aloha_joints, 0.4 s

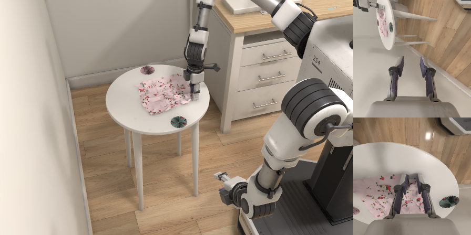R joints 131 53 122 -98 -32 52, 384 -438 639, 0 0 -100, -2 100 0, 23. L joints 123 3 117 88 -50 -78, 484 91 736, 7 -78 -62, -14 61 -78, 40. Torso joints 490. Camera 813 688 1662, -21 -69 -70, -96 29 0
[2.149, 0.049, 2.044, 1.538, -0.870, -1.354, 0.41, 2.288, 0.932, 2.131, -1.702, -0.556, 0.915, 0.24, 0.490]

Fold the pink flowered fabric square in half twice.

[2.149, 0.049, 2.044, 1.538, -0.870, -1.354, 0.41, 2.288, 0.933, 2.135, -1.721, -0.554, 0.932, 0.07, 0.490]
